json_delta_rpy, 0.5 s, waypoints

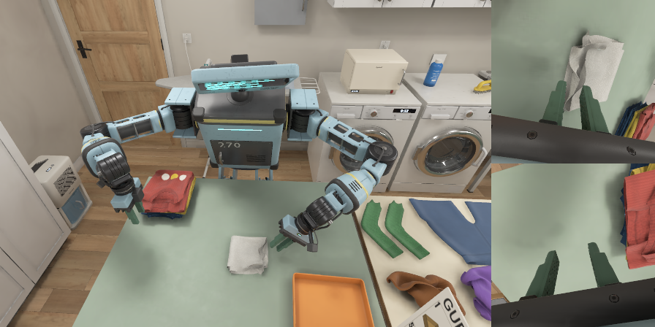R 486 -321 155, 1 9 -100, -100 1 0, 40. L 510 149 56, 9 -62 -78, -1 -78 62, 20. Base. Camera 1082 93 869, -78 -6 -62, -7 100 -1

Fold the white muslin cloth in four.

{"right": {"position": {"x": -0.2, "y": 0.3, "z": -0.2}, "rotation": {"roll": 0.2, "pitch": 0.0, "yaw": -0.2}}, "left": {"position": {"x": -0.2, "y": -12.1, "z": 7.0}, "rotation": {"roll": 5.0, "pitch": -0.7, "yaw": 0.3}, "grip": 0.23}, "base": {"forward": 0.0, "left": -0.2, "turn_left": 0.0}}
